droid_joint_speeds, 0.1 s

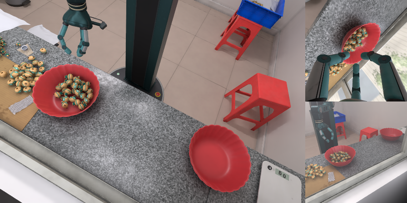R joints 42 -17 112 1 -95 -58, 321 -107 153, 63 18 -76, 73 20 65, 32, tips 0 -27 151, 20 11 151, -20 11 151. Torso joints 836. Camera 638 306 670, -48 -9 -88, -45 88 15

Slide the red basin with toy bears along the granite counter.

[0.00, 0.01, -0.08, 0.00, 0.07, 0.00, 0.71, 0.000, 0.000, 0.000, 0.000, 0.000, 0.000, 0.000, 0.000, 0.000, -0.001]
